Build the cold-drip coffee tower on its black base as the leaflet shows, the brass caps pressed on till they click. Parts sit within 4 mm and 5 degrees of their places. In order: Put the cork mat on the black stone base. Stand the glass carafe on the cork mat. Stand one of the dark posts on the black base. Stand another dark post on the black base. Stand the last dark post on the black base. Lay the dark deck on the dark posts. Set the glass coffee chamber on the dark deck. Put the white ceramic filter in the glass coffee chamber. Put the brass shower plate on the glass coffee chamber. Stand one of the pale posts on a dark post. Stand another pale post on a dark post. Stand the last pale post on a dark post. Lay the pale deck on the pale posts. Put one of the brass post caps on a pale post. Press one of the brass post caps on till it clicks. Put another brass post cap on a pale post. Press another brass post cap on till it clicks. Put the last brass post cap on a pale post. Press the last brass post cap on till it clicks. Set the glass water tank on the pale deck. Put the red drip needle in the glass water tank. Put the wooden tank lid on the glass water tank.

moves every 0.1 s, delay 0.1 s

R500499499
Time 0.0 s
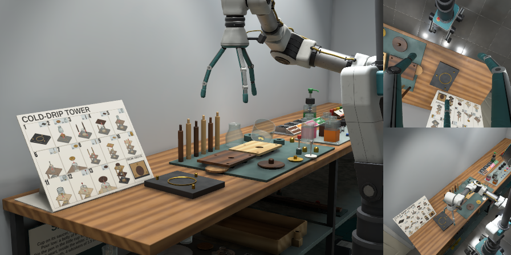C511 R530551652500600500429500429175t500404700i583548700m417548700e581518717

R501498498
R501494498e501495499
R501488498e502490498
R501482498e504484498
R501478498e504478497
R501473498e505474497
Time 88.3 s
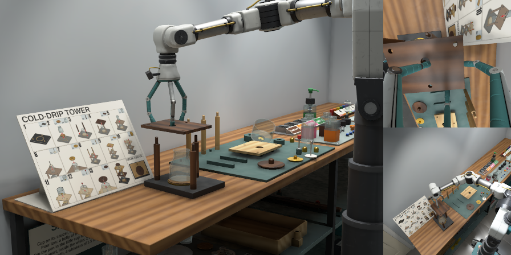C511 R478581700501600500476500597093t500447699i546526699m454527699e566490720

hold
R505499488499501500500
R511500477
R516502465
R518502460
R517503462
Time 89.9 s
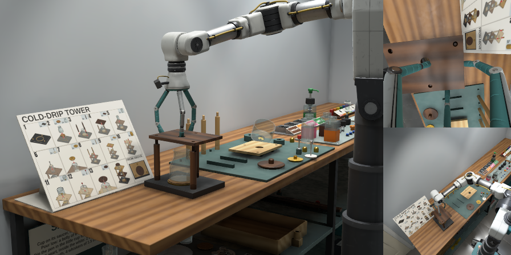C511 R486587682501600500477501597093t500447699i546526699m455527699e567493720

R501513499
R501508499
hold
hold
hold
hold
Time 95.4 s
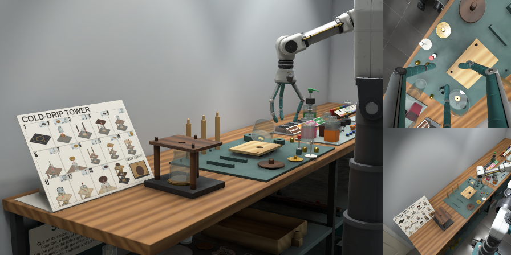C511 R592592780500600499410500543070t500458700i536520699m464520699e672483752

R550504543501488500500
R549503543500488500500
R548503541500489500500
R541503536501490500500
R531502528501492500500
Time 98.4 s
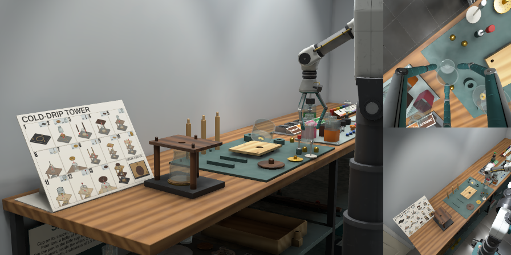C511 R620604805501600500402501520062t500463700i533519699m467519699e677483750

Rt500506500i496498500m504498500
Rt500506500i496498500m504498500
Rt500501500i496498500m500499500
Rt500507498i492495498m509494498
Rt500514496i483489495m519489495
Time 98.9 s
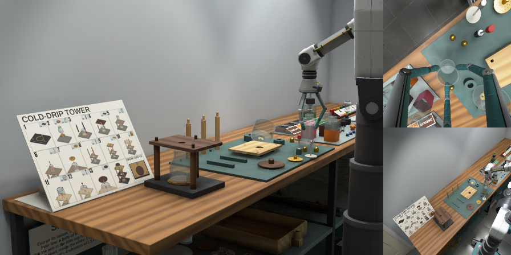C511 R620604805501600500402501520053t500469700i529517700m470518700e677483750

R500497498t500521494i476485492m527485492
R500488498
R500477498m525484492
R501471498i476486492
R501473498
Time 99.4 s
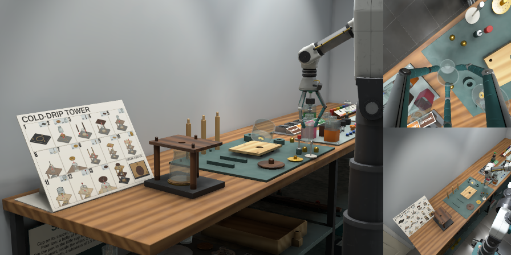C511 R620601805501600500402501520049t500471699i528516699m472518699e679482750

R501481498
R500490498
hold
hold
hold
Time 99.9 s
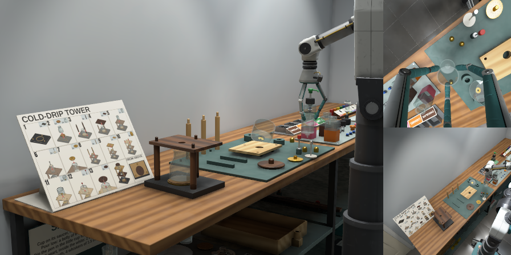C511 R620594805501600500402501520049t500471699i527516699m472517699e682481749

R491495488
R480491477
R468487464
R461486456t500518495i476487492m524483491
R457485451500500501500
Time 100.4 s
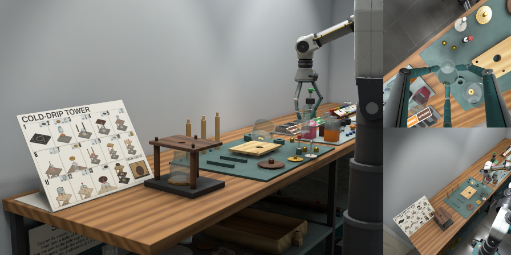C511 R612592797501600500402501520049t500471699i527516699m472517699e682481749

R456484450
R456484450
R455485450
R455486450
R455486450
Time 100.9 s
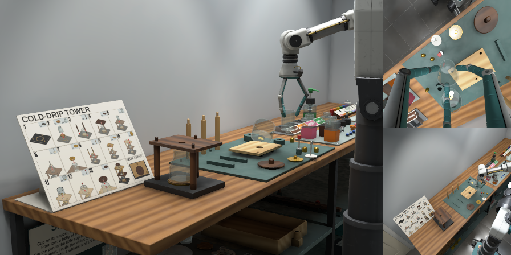C511 R592586775500600500402500520049t500471699i527516699m471516699e677482751

R456486450
R456486450e467503510
R456486450i477486493m525485492
R456485451
R456486450
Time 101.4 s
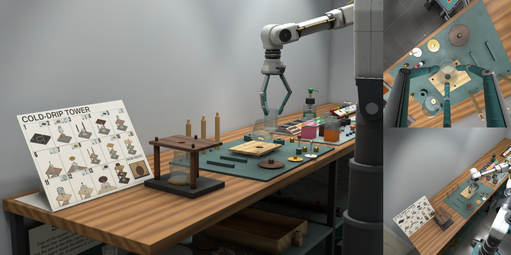C511 R572580754500600500402500520049t500471699i527516699m471517699e663484755

R456486450500500501500
R455486450
R455486450e450502501
R455486450e445501498
R456486450e444500495
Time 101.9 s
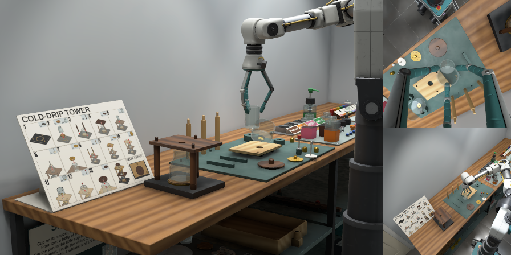C511 R551574732499600500402499520049t500471699i527516699m472517699e641486757

R456487450
R456486450
R456486450
R456486450
R456486450500500501500e445498479
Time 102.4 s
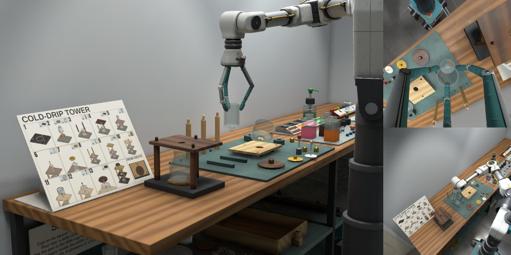C511 R531569710500600500402500520049t500471699i527516699m472517699e614487753

R456486450e446495476
R456486450
R457487451
R459488454
R464490459
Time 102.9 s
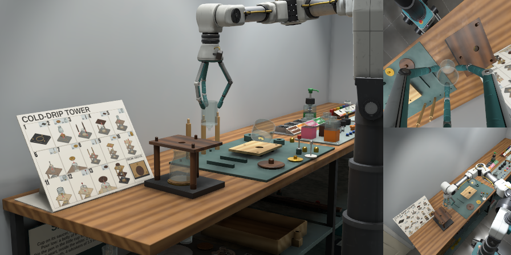C511 R511564688499600500402499520049t500471699i527516699m472517699e589485741

R472493467
R479496474
R478501474e478500479
R475505471501500501500e473500473
R473507469i477485493m526484492
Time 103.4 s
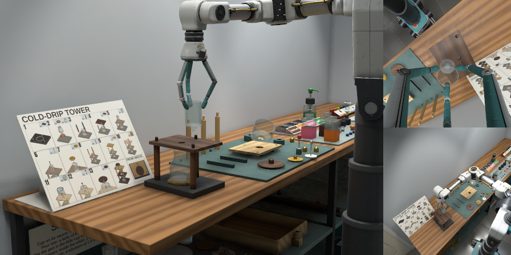C511 R498562675499600500402499520049t500471699i527516699m472517699e574485730

R476507472
R485504481
hold
hold
R501499499
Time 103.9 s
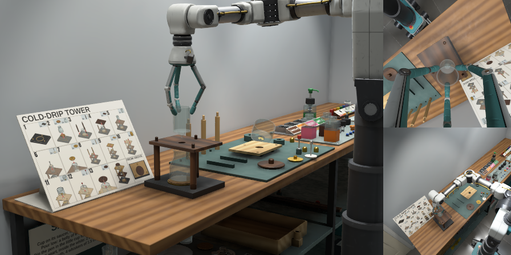C511 R490565666499600501402499520049t500471699i527516699m472517699e565486719

hold
hold
hold
R500505499
R500512500
R501516500
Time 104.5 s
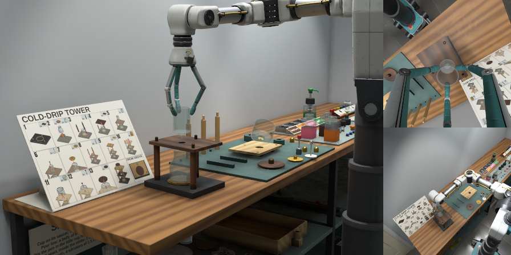C511 R490566666499600501402498520049t500471699i527516699m472517699e565487720

R501515499
R501514498
R501513498
R500509498
hold
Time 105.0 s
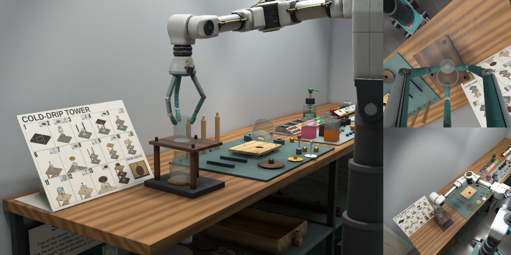C511 R490573666499600501402498520049t500471699i527516699m472517699e566491719

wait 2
R501500499t500509498i488493497m513491496
Rt500499500i500500501m500500501
Ri501500500m499501500
R501500498500500499500t500499500i501501500m499501500
Rt500498500i501501500m499501500
Rt500497500i502501500m498501500
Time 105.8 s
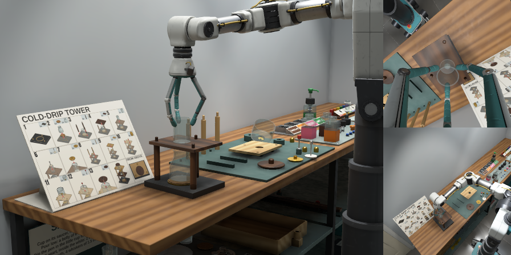C511 R490574666499600501402499520054t500469699i529517699m470518700e565492719

Rt500491500i507504500m493503500
Ri506503500m494503500
Rm497501500
Rt500498500
R500495499
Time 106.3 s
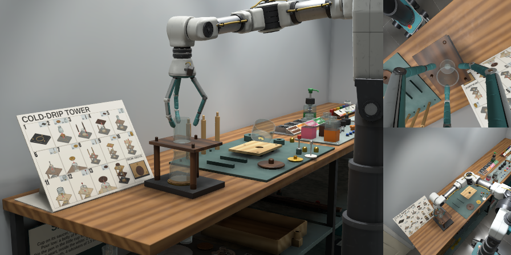C511 R490574666499600501402499520069t500460699i535520699m464521700e565492719

R500488499
R501482499
R501481499
R501485499
R501491498
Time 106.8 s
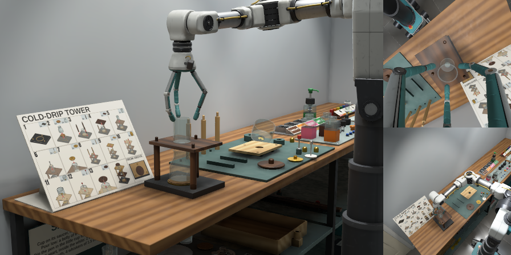C511 R490569667499600501402499520069t500459699i535520699m464521700e565490719

hold
R500498498
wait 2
R505493502t500505501i495497500m505497500
R511488506t500511501i490494500m510494500e508492511
R523488515t500512500i490494500m511494500e519493523
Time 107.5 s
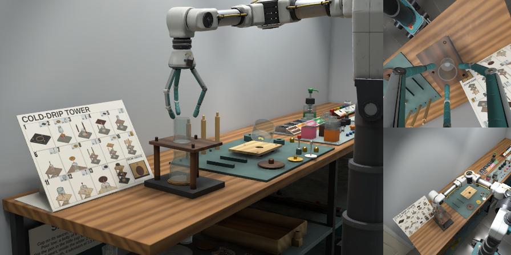C511 R490567667499600501402499520067t500460699i534520699m465520700e566488719

R534494523t500512500i490494500m511494500e527495531
R544500531t500511500i490494500m510494500e538500539
R549504535t500506498i494496498m506496498e544500541
R551507537t500502500i499500500m501499500
R552511536t500501500i499500500m501499500
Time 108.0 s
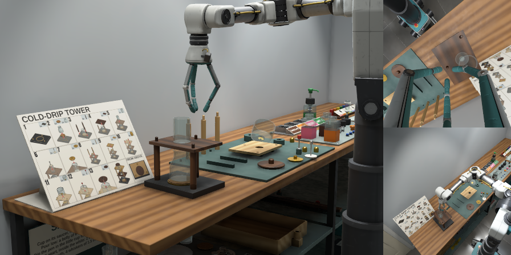C511 R505565678499600501402498520029t500479699i518510699m482511699e579486734

R551514535t500508499i490495498m510494498
R551516535t500501500i499499500m501499500
R551516536t500503499i497498499m504498499
R551516536t500497501i504502502m496503502
R551516536e560502521
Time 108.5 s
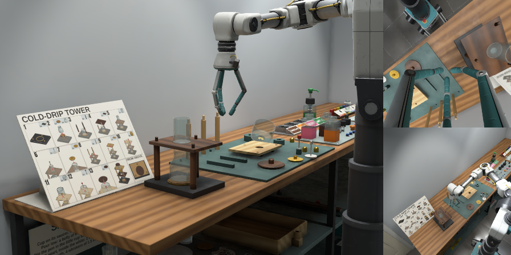C511 R528572695499600501402499520021t500482699i515509698m485508699e602489748

R550515536e562500518
R551516535500500499500e564498515
R551516535
R551516535
R551516536
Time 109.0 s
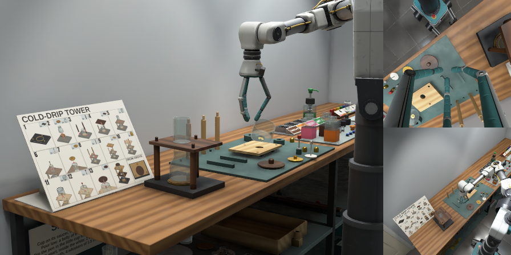C511 R551579712499600501402499520025t500481699i516510700m484510700e630490756

R551515536
R551515536
R551515536
R551516536
R551516536
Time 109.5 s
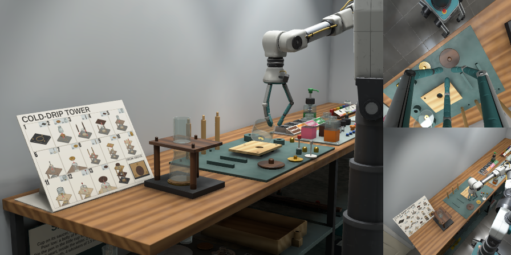C511 R574587729499600500402499520025t500481699i516510700m484510700e658488756

R550516536500500500500
R551516535
R551515536500500499500
R550515535
R548514534
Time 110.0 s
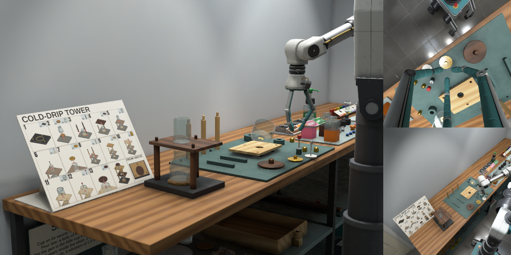C511 R597595745500600500402500520025t500481699i516510700m484510700e680482749

R541512529
R532509523
R519505513
hold
hold
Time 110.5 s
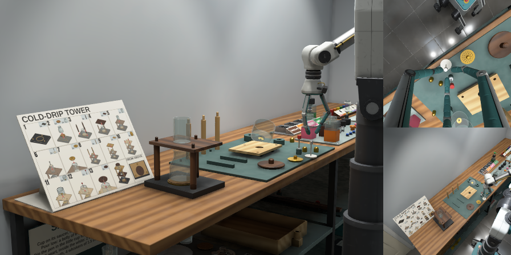C511 R614600758500600500402500520025t500481699i516510700m484510700e690477744

hold
hold
R499509499
R499518499
R499524499
R499521499
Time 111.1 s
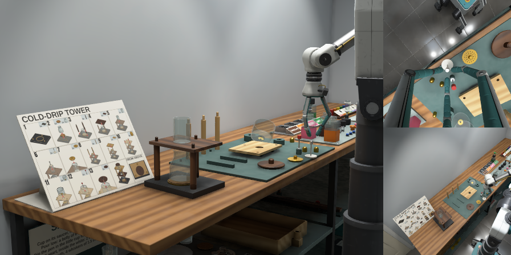C511 R614603758500600500402500520025t500481699i516510700m484510700e688478745

R500514499
hold
hold
hold
R500498498500499500500t500502500i497498500m503498500
Rt500504500i495497500m505497500
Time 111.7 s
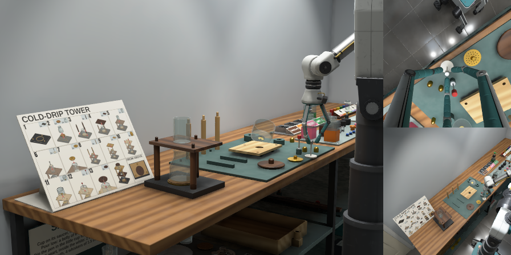C511 R614609759500600500402500520025t500481699i516510700m484510700e685480747

Rt500505500m505497500
R501499499t500504500i495497500m505497500
Rt500504500i495497500m505497500
Rt500504500i495497500m505497499
Rt500501500i498499499m502498499
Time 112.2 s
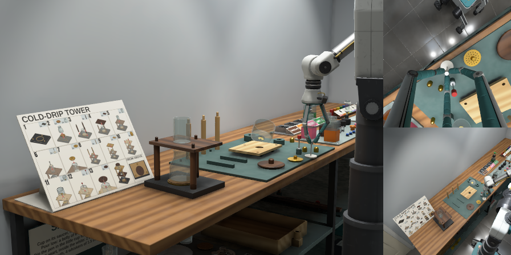C511 R614609759500600500402500519011t500487699i510506700m490506700e685480747

Rt500505498i492495496m509495496
Rt500510495i486492493m515491493
Rt500514495i482490492m518490492
R500497498
R500490498t500512496
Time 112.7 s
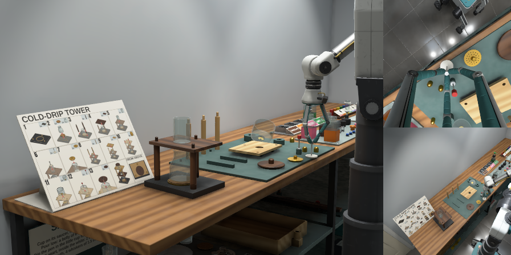C511 R614610759500600500402500519008t500488698i508505699m492505699e685480747

R500483499
R500479499
R500480498
R500486498
R500493498
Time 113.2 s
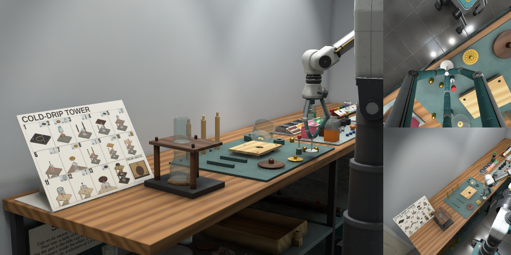C511 R614603759500600500402500519007t500489699i508505699m492505699e688478745

Re505504497
hold
hold
hold
R490494491
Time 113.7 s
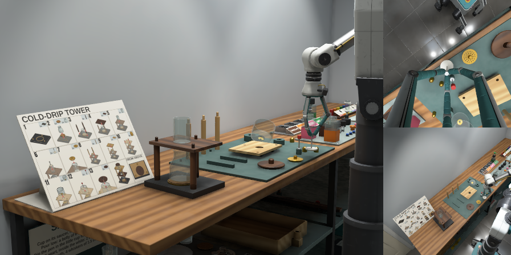C511 R614602759500600500402500519007t500489699i508505699m492505699e689478745

R478488482
R465482472
R457479467
R453477464
R452477463
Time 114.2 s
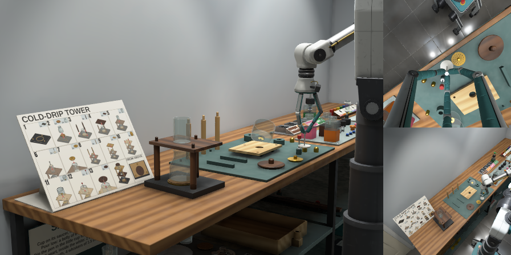C511 R603597751500600500402500519007t500489699i508505699m492505699e684480748

R451476462
R451476462e459509514
R452476462e455505513
R452476463e452504511
R452476462e450505509
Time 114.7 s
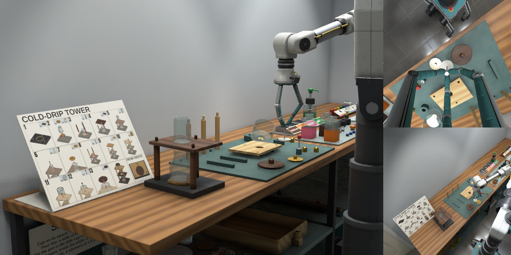C511 R581587735500600500402500519007t500489699i508505699m492505699e665486754

R452476462e447505506
R452476462e446502504
R452477462
R451476462m517489493
R452476462
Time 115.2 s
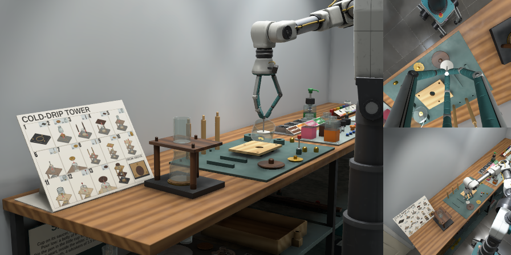C511 R559577718501600500402501519007t500489699i508505699m492505699e640487757

R452476462
R452477462e445494489
R452476462e444491485
R452476463500500501500
R452476462
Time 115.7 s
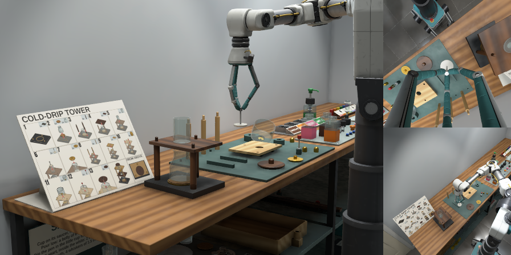C511 R537567702501600500402501519007t500489699i508505699m492505700e612486752

R452476462
R452476462
R452476463e451488470
R453477463
R455478465
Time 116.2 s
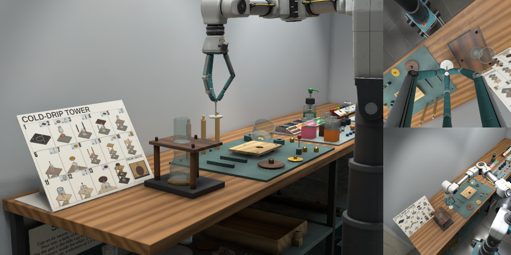C511 R515557686500600500402500519007t500489699i508505699m492505700e588482741

R462484469
R469490474
R475495479
R478497482
R478499482
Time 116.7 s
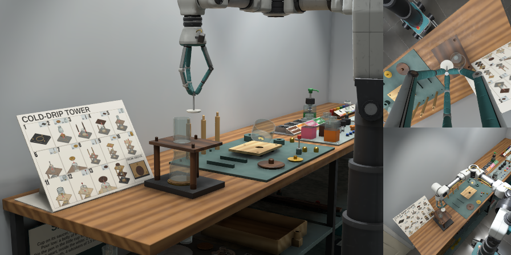C511 R498550673500600500402500519007t500489699i508505699m492505700e572479727

R478499481
R484499486
hold
hold
hold
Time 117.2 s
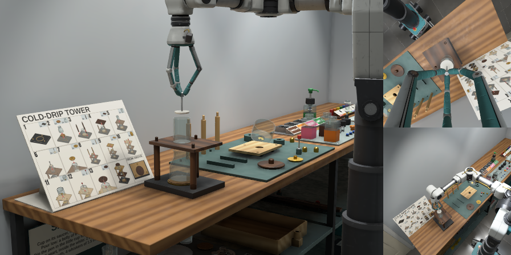C511 R489550667500600500402500519007t500489699i508505699m492505700e565479719

hold
hold
hold
R501500498
hold
hold
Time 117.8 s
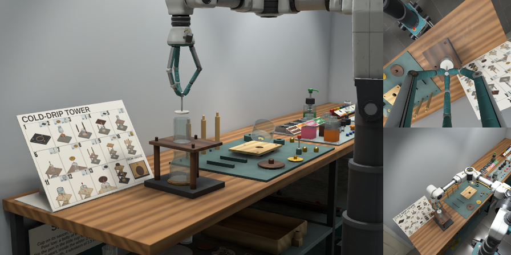C511 R490550667500600500402500519007t500489699i508505699m492505700e565479720

hold
R500508499
R500517499500501499500i484489493m517489492e500507499
R500525499e499512498
R499527498500500500500e499513498
R501530498e500517499
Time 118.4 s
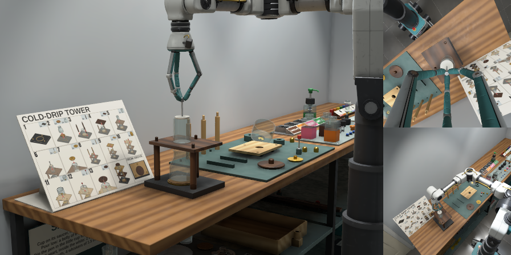C511 R489555667501600500402501520007t500489699i508504699m492505699e565481719

R500527498e499514498
R501523498
R501519498
R501516499
R501514499
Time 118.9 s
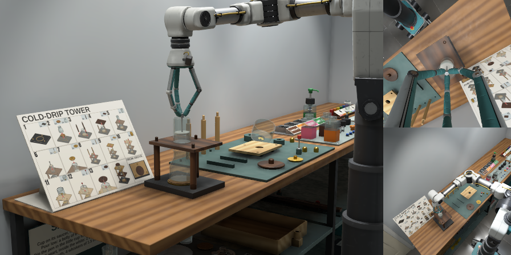C511 R489568667501600500402501519007t500489699i509504699m492505699e565487719

R501510499
hold
hold
hold
Rt500506498i491495497m508495497
Rt500499500i500500501m500500501
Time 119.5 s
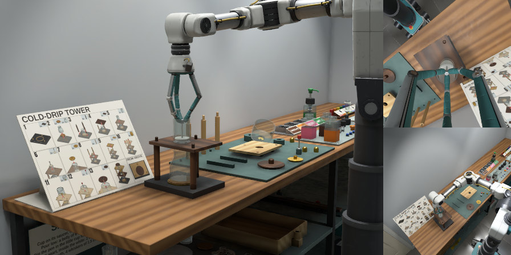C511 R489572667500600500402500519007t500488699i509504699m492505699e565489718

R500496499i501500500m499500500
R500490499t500499500i501501500m499501500
R500487498
hold
hold
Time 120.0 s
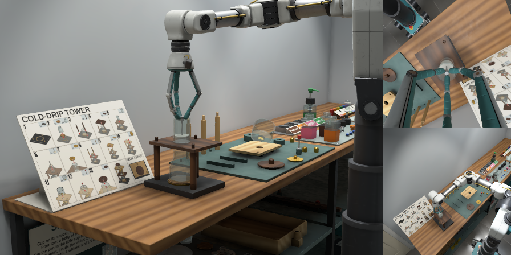C511 R489569667500600500402500519012t500486699i510505700m490506700e565488719

hold
hold
hold
hold
hold
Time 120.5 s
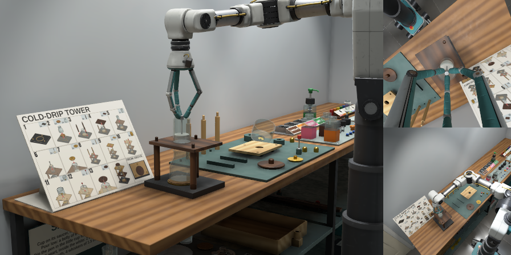C511 R489569667500600500402500519012t500486699i510505700m490506700e565488719

hold
R505491502t500498500i502501500m498501500
R511485506t500493500i507504499m492504499
R523486515i507504500
R535495524t500497500i505503500m495503500
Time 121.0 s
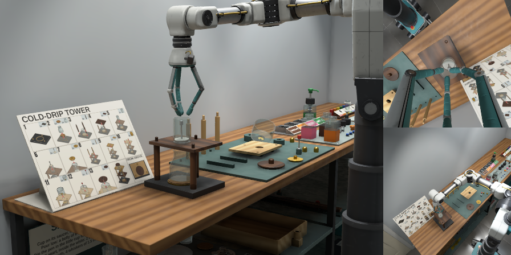C511 R492566668500600500402500519022t500481699i514508699m486508699e566487720

R545505531e539500540
R550512535
R552518535
R552522535
R552525535
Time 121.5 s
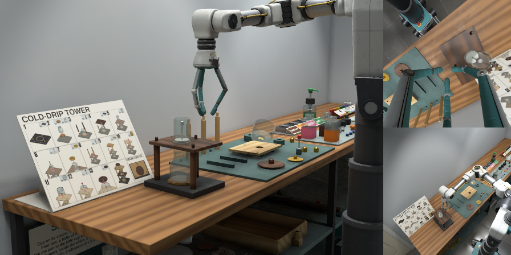C511 R512570683500600500402500519027t500480699i518510699m482510700e583487737

R551525535
R551525534e553507526
R551524534e554504523
R551525534
R551525535
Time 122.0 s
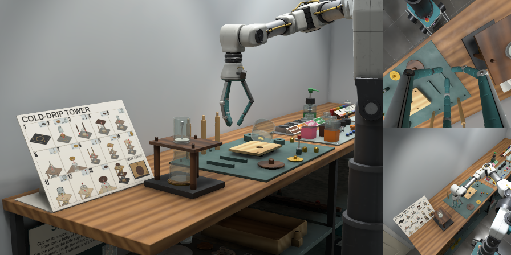C511 R535581700500600500402500519027t500480699i518510699m483510700e606492750

R551525535
R551525535
R551524535
R552524535
R551524535
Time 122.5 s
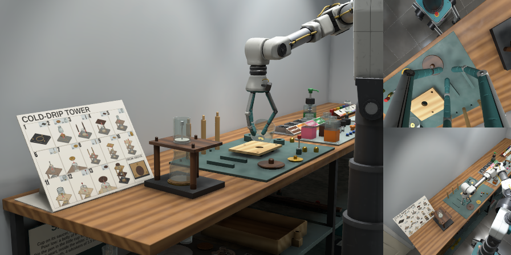C511 R558593716500600499402500519027t500480699i518510699m483510700e633494756

R551525534e554493499
R551525535e552490497
R551524535
R551524535
R549523533
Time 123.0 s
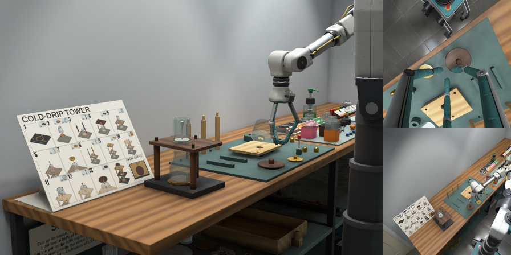C511 R581605732500600499402500519027t500480699i518510699m483510700e657491755

R541520528
R533515522
R519508512
R508503505
hold
